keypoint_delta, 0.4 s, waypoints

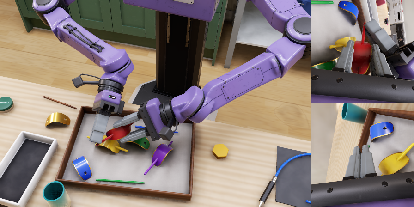R -156 686 459, -24 45 -86, -39 77 51, 5. L -90 687 482, -91 40 -11, -40 -76 51, 34. Camera 768, 0 77 64, 100 0 0

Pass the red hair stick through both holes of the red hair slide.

R507500504499504503502497499 L500500500514525483487474518
